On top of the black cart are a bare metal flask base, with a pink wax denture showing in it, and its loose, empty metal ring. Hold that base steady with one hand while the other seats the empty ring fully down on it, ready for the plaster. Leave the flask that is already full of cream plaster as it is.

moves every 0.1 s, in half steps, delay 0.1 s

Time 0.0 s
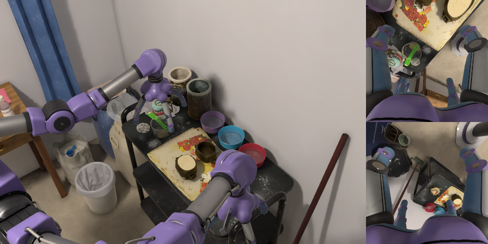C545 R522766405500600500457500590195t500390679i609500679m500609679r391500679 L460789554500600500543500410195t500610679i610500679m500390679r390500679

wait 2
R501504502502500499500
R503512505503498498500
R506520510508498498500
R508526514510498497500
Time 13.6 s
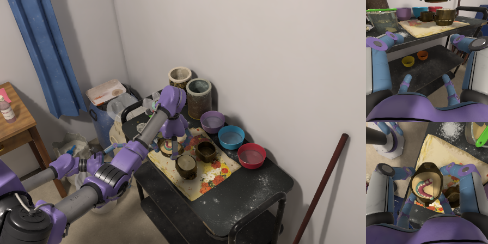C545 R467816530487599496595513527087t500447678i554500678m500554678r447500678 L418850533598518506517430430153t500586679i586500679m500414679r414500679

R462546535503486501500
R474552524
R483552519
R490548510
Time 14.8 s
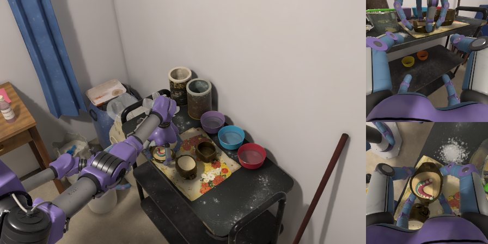C545 R458836538487599496593513535086t500447678i554501678m500553678r447499678 L418850533598518506517430430153t500586679i586500679m500414679r414500679

R499502498t500511497i485499496m500486497r515501496
Rt500501499i495499499m500497500r504501499
Rt500491500i507499500m500508501r492501500
Rt500488500i512500500m500513501r488501500
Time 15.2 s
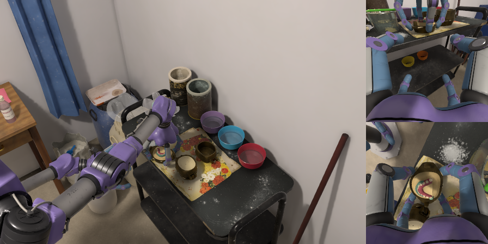C545 R458836538488599496593513535088t500445679i555500679m500553678r446499678 L418850533598518506517430430153t500586679i586500679m500414679r414500679

Rt500488500i513500500m501515501r487502500
Rt500494500i508500500m501516501r492501500
Ri502500500m501515501r497500500
Rt500501500m501515501
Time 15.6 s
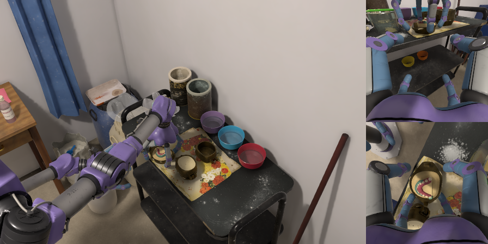C545 R458836538487599496593513535107t500433679i567500679m500561677r433500678 L418850533598518506517430430153t500586679i586500679m500414679r414500679

Rm501515502r501500500
R502502499m501515502
hold
Rm501514502
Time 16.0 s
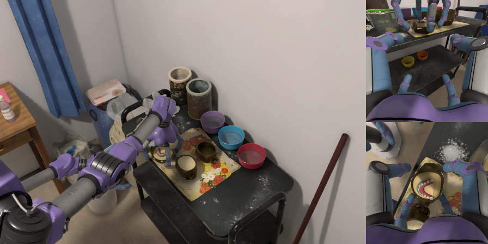C545 R458836538487599496593513535111t500434679i566500679m500565678r434500678 L418850533598518506517430430153t500586679i586500679m500414679r414500679

R501502497
R501496497
R501484497m501512501
R501468497
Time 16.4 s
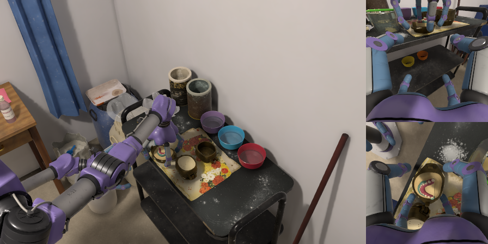C545 R458835538487599496593513535119t500434679i566500679m500573680r434500678 L418850533598518506517430430153t500586679i586500679m500414679r414500679

R500452500m500496499
R500444500m500490499
R500448500m500490499
R499462498
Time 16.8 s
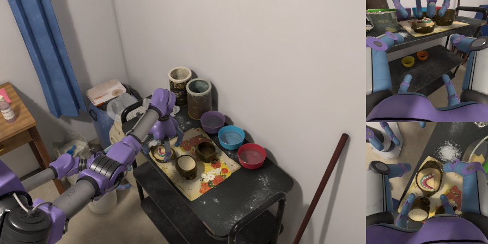C545 R458824538487599496593513535116t500434679i566500679m500571679r434500678 L418850533598518506517430430153t500586679i586500679m500414679r414500679

R500478500m500497500
R500492500
hold
hold
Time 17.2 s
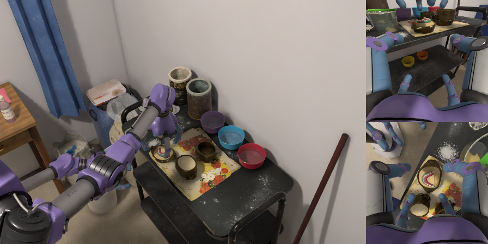C545 R458820538487599496593514535112t500434679i566500679m500566679r434500678 L418850533598518506517430430153t500586679i586500679m500414679r414500679

R507494501502502499500t500494500i506500500m500506500r494500500
R516486505502506496500t500482500i518500500m500518500r482500500
R529478507506510494500t500472500i529500500m500529500r471500500
R542470509510516490500t500465500i530500501m500530501r470500501
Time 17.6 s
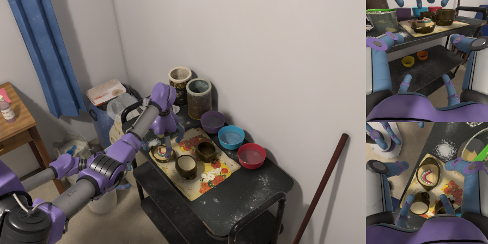C545 R460818539488599498594512532134t500423679i576500679m500577679r424500679 L418850533598518506517430430153t500586679i586500679m500414679r414500679

R557464511515522487500t500474500i527500500m500527500r473500500 L508500502
R566458515519528485500i517500499m500517499r483500499 L516500505
R573456516522532483500t500495500r491500499 L530500508
R578458516527534483500t500498500 L541500511
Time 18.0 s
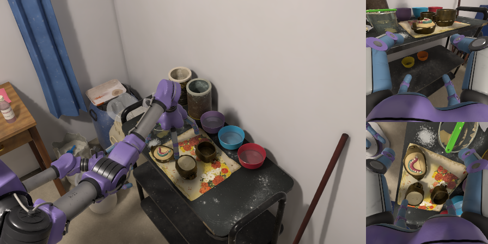C545 R475809543501599513599498512195t500391679i608500679m500609679r391500679 L421850534598517506517430430153t500586679i586500679m500414679r414500679

R581466517530536483500t500498500 L552500514
R581472517532538484500t500499500i501500500 L559500515
R578480516533538486500t500501500 L560500512
R576486517536536487500t500501500 L559500510
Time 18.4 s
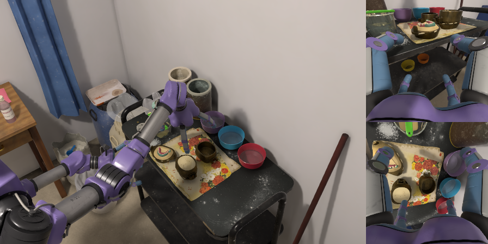C545 R493802547517593532598488483195t500390679i610500679m500609679r390500679 L433850537598517506516430430153t500586679i586500679m500414679r414500679

R576496517537534488500 L555502508
R573500516540534489500 L553500504
R568508514539532492500 L549500502
R562510513537528493500 L545500502
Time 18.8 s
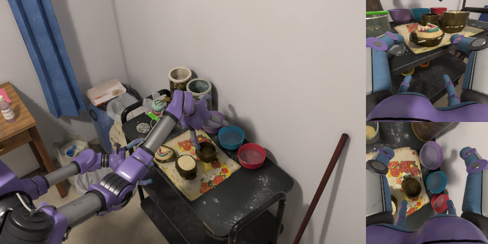C545 R509802551533581549589490456195t500390679i610500679m500609679r390500679 L445850538598517506516430430153t500586679i586500679m500414679r414500679

R554510511534522495500 L538504502
R543508508528516496500 L532502500
R529508507521512497500 L526502501
R517506506514508497500 L520502503
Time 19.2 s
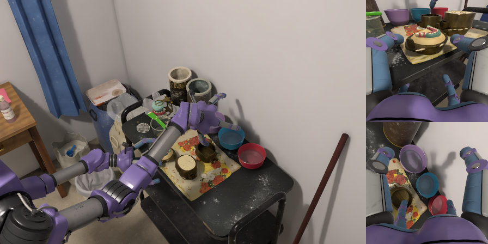C545 R519803554542569559582499443195t500390679i610500679m500609679r390500679 L452851539598517506516430430153t500586679i586500679m500414679r414500679

R508504502 L513502502
L509500500
hold
hold
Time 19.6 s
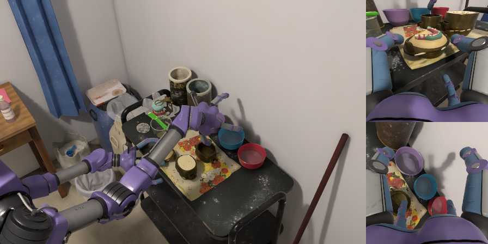C545 R520803554543567560582500442195t500390679i610500679m500609679r390500679 L454851539598517506517430430153t500586679i586500679m500414679r414500679

hold
R501510502 Lt500484500i489500500m500511500r511500500
R501520502501500502500
R501532502 Li489500500m500511500r511500500
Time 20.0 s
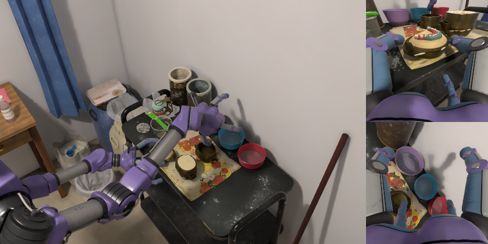C545 R520805554543567561582500442195t500390679i610500679m500609679r390500679 L454851539598518506517430430134t500575679i579500679m500421679r421500679

R503540501 Lt500507500i501500500m500499500r499500500
R505540497 Lt500504500i495500500m500504500r504500500
R507532489499502498500 Lt500497500i488500499m500511499r511500499
R512522477500504500500 Lt500489499i483500498m500517498r517500498
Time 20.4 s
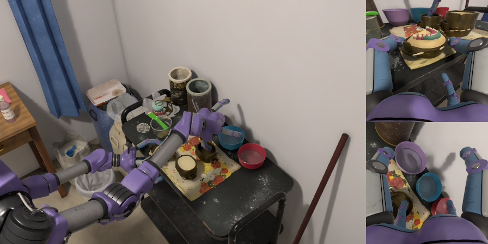C545 R521813553543567560581500442195t500390679i610500679m500609679r390500679 L454851539598518506517430430130t500577679i573499679m500427679r427500679

R518514467500504500500 Lt500487499i483501498m500517498r517500498
R524504461500506500500 Lt500486499i483502498m500515498r515500498
R525502458500506500500 Lt500488499i487503499m500507499r507500499
R527504457500506500500 Lt500490499i489504499m500502500r502500500
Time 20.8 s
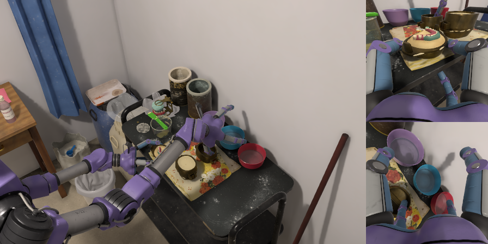C545 R526815546546567559579500438195t500390679i610500679m500609679r390499679 L454851539598517506516430430104t500570679i566496678m500446677r446500677

R528504456500506500500 Lt500492499i490504499m500498501r498500501
R527504457500506500500 Lt500493500i492504500m500496502r496500502
R527500457500506500500 Lt500495500m500496501r496500501
R526502456499506498500 Li493504500m500496501r496500501
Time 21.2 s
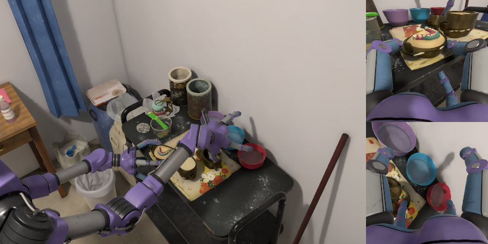C545 R531815538548567557576501435195t500390679i610500679m500609679r390499679 L454851539598517506516431430105t500568679i567496679m500443678r443500678

R526504456499506498500 L501502502t500496500m500497500r497500500
R519502452500506500500 Li494503500m500497500r497500500
R514504448500506500500
R510504444500506500500
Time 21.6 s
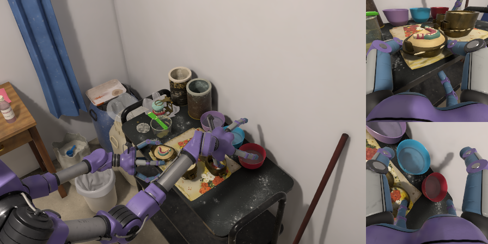C545 R536816527551567555573500432195t500390679i610500679m500609679r391499679 L454851539598517506516431430110t500569679i568498679m500439678r439500678

R508502441498506501500r499501500
R507502439497506499500 Lt500496499m500499500r499500500
R505502440499508498500r499502500
R502504439500506500500
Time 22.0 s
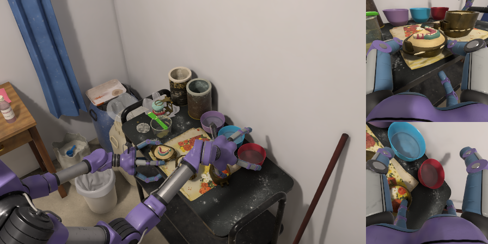C545 R537816513554567551569500428195t500390679i610500679m500609679r391499679 L454851539598517506516431430110t500569679i568498679m500438678r438500678

R498504439500506500500r498502499 Lt500497500i495502500
R492504440
R483504445500504500500
R477504444498504501500r496501498
